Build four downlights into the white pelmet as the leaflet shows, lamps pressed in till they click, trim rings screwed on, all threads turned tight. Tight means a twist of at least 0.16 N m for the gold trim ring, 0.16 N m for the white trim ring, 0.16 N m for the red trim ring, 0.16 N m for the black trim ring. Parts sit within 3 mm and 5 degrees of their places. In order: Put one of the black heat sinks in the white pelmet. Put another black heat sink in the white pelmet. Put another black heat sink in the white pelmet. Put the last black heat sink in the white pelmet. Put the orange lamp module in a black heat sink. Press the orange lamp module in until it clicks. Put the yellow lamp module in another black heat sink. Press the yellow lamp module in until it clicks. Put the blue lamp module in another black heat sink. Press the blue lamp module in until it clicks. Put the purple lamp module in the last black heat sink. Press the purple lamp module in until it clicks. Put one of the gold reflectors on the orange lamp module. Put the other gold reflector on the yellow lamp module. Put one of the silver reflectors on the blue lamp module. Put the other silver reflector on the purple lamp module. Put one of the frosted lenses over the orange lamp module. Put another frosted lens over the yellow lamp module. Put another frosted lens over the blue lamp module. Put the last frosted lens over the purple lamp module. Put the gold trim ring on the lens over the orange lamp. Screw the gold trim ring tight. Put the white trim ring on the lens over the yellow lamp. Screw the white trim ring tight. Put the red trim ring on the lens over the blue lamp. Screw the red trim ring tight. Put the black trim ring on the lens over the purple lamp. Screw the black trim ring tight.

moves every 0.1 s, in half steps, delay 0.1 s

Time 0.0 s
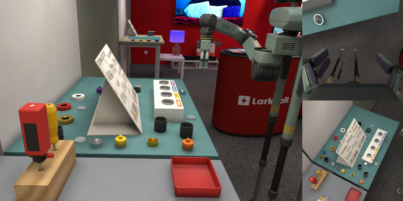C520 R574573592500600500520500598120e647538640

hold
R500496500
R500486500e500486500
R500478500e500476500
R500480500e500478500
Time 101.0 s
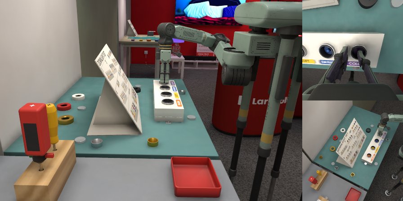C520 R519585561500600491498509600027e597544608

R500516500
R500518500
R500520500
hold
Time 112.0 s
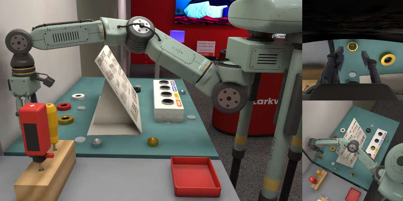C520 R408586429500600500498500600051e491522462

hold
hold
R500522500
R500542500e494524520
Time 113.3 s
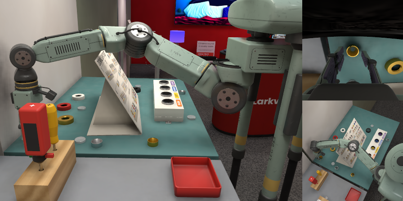C520 R408598429500600500498500600051e490526466

Re507474475
hold
hold
hold
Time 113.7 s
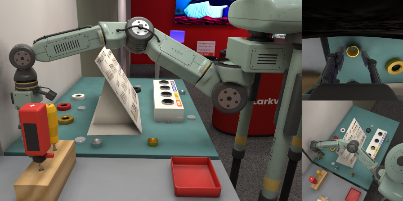C520 R408597429500600500498500600051e491522462

R501502499
R501504499501500499479
R500506500e498508504
R500504500e497510508
Re500506508
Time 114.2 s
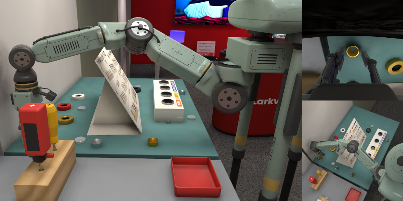C520 R408598429500600500497500600051e491523462

hold
hold
hold
hold
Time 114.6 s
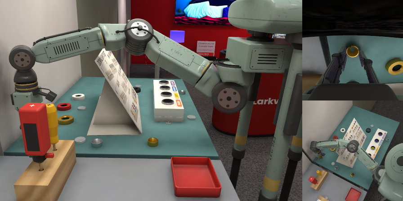C520 R408598429500600500498500600035e490524463

hold
R500500500500500500493
hold
hold
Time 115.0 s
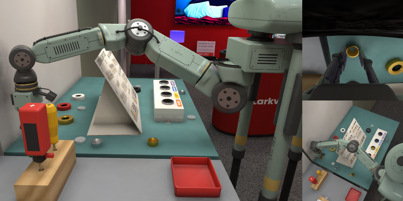C520 R408598429500600500498500600035e490524463

R500500500500500500504e498506507
hold
hold
hold
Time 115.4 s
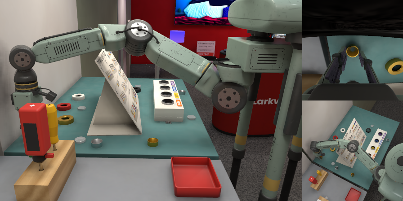C520 R408598429500600500498500600035e490524464

R500500500
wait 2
R501482501e501502507
R501462507e504502513
R502444526e508500526
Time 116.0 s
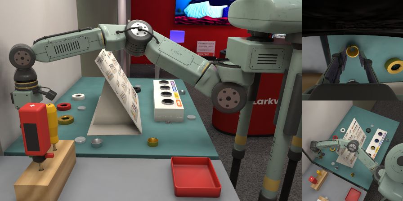C520 R408596429500600500497500600035e490524464

R504438545e510500537
R506430565e515502549
R508426577e515510552
R508422582500500500500e515510549
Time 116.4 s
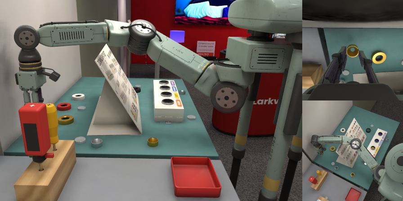C520 R409582439500600500498500600035e493524472

R505420582499502501500e514512542
R500418579497502506500e513504532
R494416579495500510500
R489414573495500513500
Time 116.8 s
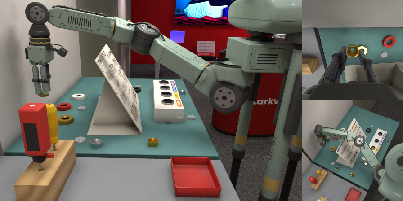C520 R410565456497600498498502600035e496526481

R486410570494500517500
R487410572492500518500
R494410573491500522500
R514418574491500519500
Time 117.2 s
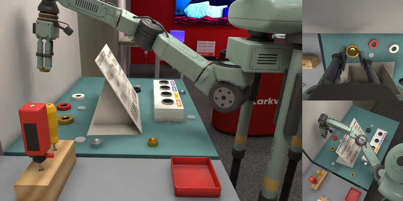C520 R407547471485599492498507600035e499522483

R535426576492500518500
R557436573494500514500e564490575
R571446571494500511500e573496579
R581458567494500508500e574504576
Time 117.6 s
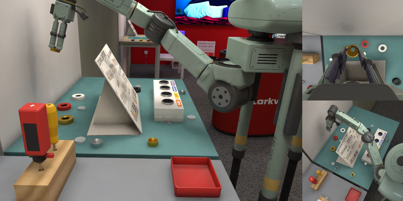C520 R416532486473595488496512599035e509518494

R585464565495500507500e571508571
R588464566497500506500
R588466563496500504500
R590470561496500504500
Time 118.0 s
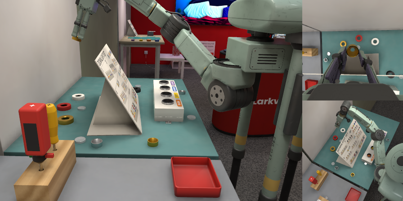C520 R433524500467593485496514599035e525519509

R591478560
R597496557e569526545
R599518550500500494500e569534545
R591548539503500489500e572534539
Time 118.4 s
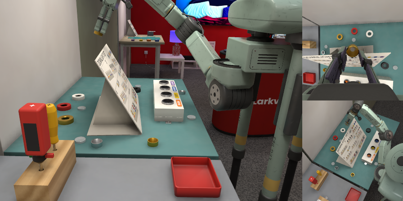C520 R453521512465592484496515599035e541522519

R580568524506498483500e574526530
R562574511506498483500e557524523
R547566503505498485500e538522517
R530548500503498489500e521518511
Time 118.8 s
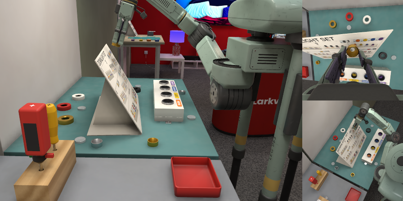C520 R468533517473596488497511599035e556528526

R516528499502500493500e510510505
R507514499e504502502
R503506500500500497500
hold
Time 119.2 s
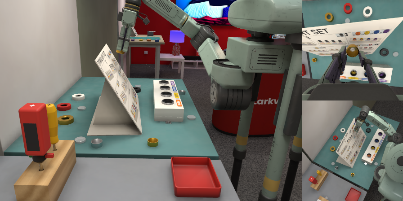C520 R471539517478597490497510599035e559530528

hold
B499500500
B493503500
B482509500
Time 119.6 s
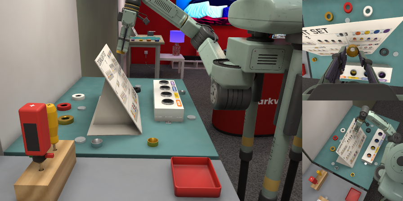C520 R471539517478597490497510599035e559530527

B469516500
B457522500
B449526501
B444529501
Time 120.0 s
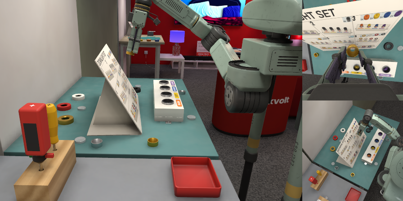C520 R485539510478597489497510599035e570530522

B444529500
B447527500
B454523500
B462519500
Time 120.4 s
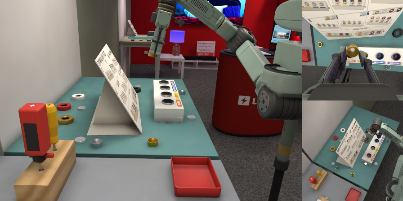C520 R508539499478597490497510599035e594530511

B474513500
B488506500
hold
hold
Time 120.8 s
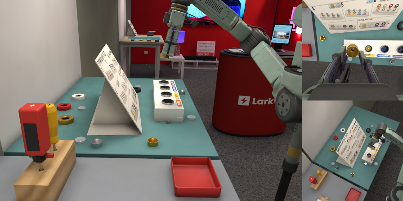C520 R518538494478597490497510599035e606530505

hold
hold
hold
hold
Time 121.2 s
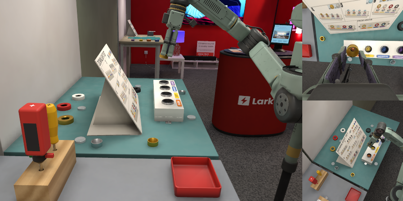C520 R517539494478597490497510599035e605530505

R501516499500500497500
R502532496503500494500
R503552494505500490500
R503566492506500489500e504518507
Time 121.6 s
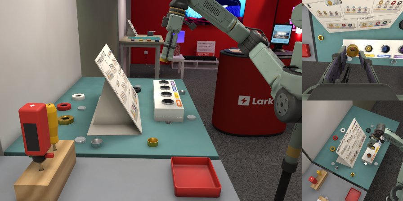C520 R517543494481598491497509600035e605532506

R505582490506500486500e513508505
R506590489506500486500e517498501
R506594489508500485500e507504502
R507594490508500485500e497516506
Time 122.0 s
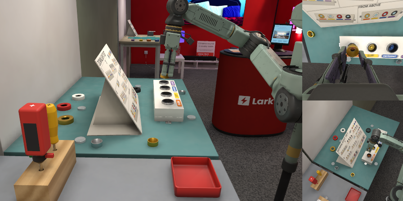C520 R519561492491599496498504600035e607533507

R506576492505500487500e493520507
R505560493505500490500e494516505
R502536496503500494500
R500520497502500496500
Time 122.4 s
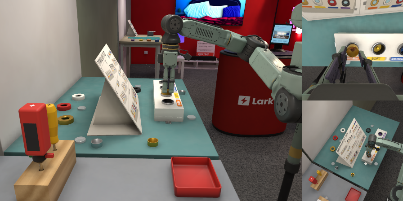C520 R520576490499600500498500600035e606537508

hold
R500502500
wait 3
R506508500
R511516500
